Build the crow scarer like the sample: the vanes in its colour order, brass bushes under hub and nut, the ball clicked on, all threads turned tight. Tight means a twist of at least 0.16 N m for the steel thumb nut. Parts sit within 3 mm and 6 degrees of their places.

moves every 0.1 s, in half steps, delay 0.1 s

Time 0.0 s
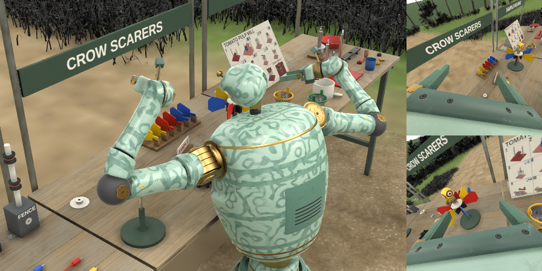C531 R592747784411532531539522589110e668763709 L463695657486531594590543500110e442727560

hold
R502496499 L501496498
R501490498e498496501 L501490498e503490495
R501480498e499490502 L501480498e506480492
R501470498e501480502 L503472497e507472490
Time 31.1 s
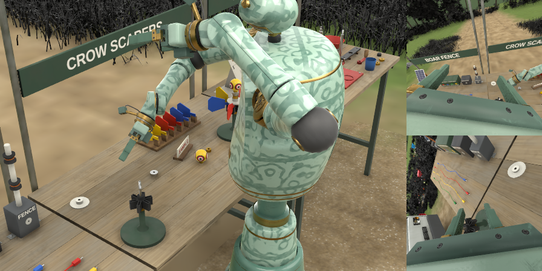C531 R436753638448567446492559581044e500701729 L468624564418531548557543570110e557641490

R467518599468586455500
R473518606466588456500e531518520
R481520614462594457500e535518521
R491522617463596459500e536514523
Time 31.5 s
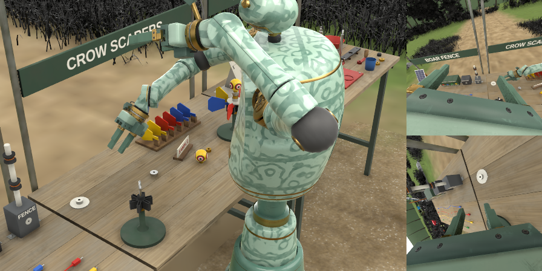C531 R428757660444575465560566545044e506705734 L468624564418531548557543570110e557641490

R498520620464596463500e533512521
R506520621465598466500e535510521
R515518621468598470500e535506521
R520516619469598472500e533504520
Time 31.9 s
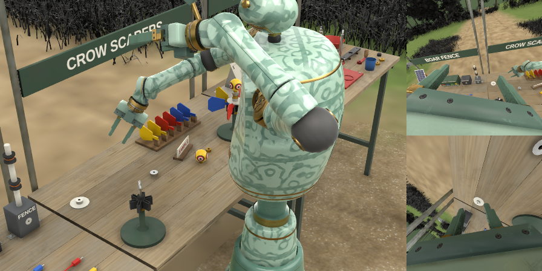C531 R428762687448584483584547472044e514707739 L468624564418531548557543570110e557641490

R527514615472596475500e530504518
R532510609475592478500e530502518
R536508602478588481500e530500516
R538504595481582485500e527498515
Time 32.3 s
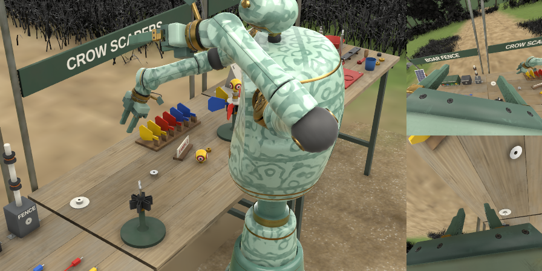C531 R434765715460592500539517409044e524708744 L468624564418531548557543570110e557641490

R539502589483578486500e525498514
R538500579486572489500e522498512
R538498572489568491500e522496512
R535496563491560492500e520494511
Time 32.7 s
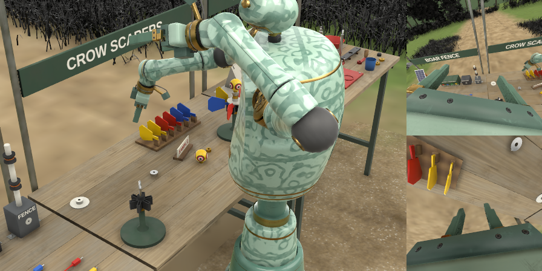C531 R443765734472596509483504402044e529707747 L468624564418531548557543570110e557641490

R530496554492552494500e515496508
R526496545494544495500e515496508
R523494537497536497500e512496507
R519494528498526499500e510498505
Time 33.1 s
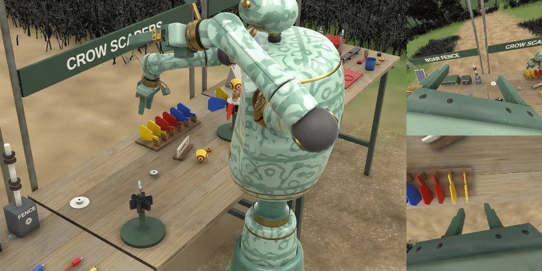C531 R449765745480597513447500415044e532706749 L469624564418531548557543570110e557641490

R512496519499518498500
R507500510499510498500
R503500503500504500500
hold
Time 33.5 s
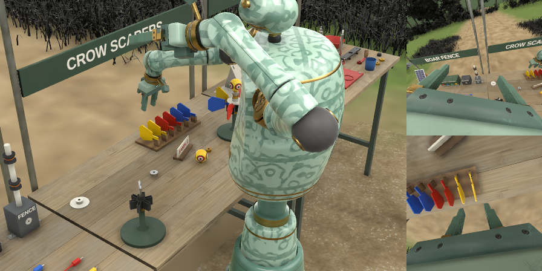C531 R452764749482597514438500422044e533706750 L469624564418531548557543570110e557641490

hold
R500520500500500500486
R500544500
R499566498
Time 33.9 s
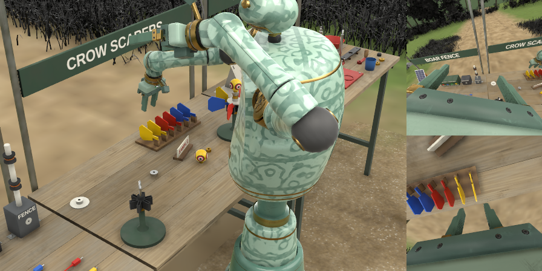C531 R452766749482597514437500422030e533706749 L469624564418531548557543570110e557641490

R500576500
R502566499
R502546499
R502524499
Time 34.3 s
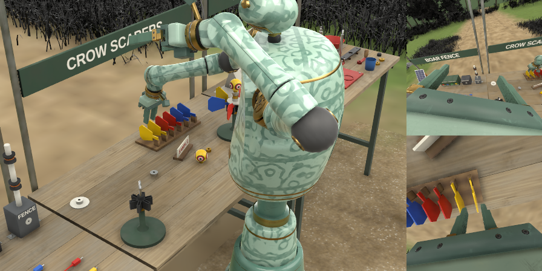C531 R452781749483597514437500422030e532713745 L468624564418531548557543570110e557641490

R500508500
hold
hold
R496518501
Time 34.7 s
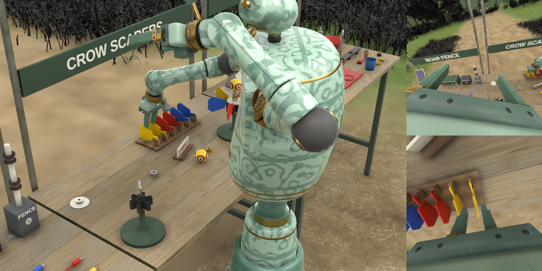C531 R452784749482597514437500422030e532714744 L469624564418531548557543570110e557641490

R493538504
R491546505500498500500
R491548505
R491546505
